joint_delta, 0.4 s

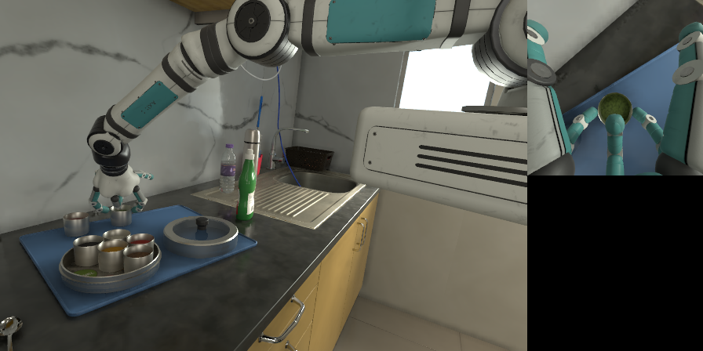R joints -23 83 44 135 -39 48, 835 205 908, 50 -28 -82, -87 -19 -46, 101, tips 0 -118 127, 112 -36 130, 21 30 147, 12 -17 93, -36 -12 147. Torso joints 854. Base. Camera 7 502 1204, 68 -70 -22, -70 -71 9

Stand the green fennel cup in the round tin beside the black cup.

R500500500500500500495t500500501i500500500m495493500r500500501l510503499 B500500500
